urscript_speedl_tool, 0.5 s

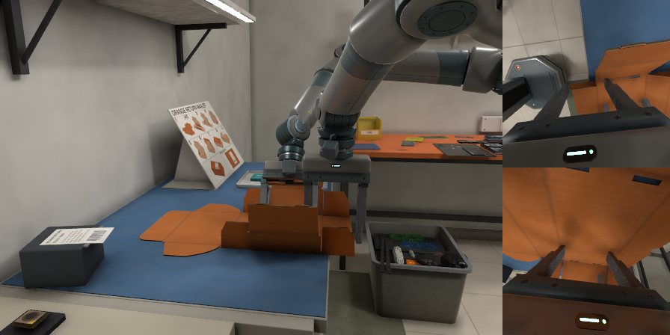R 76 354 877, -11 79 -60, 98 0 -18, 103. L 163 326 771, 0 100 0, -98 0 18, 89. Base. Camera 374, 0 23 97, 100 2 0

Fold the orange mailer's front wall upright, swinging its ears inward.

speedl(in_tool([0.001, 0.005, 0.001, 0.01, 0.01, 0.01]), a=5) # right
rq_move(49) # right
speedl(in_tool([0.000, 0.062, -0.055, 0.00, 0.00, 0.00]), a=5) # left
rq_move(79) # left
set_base([0.000, 0.000, 0.000])
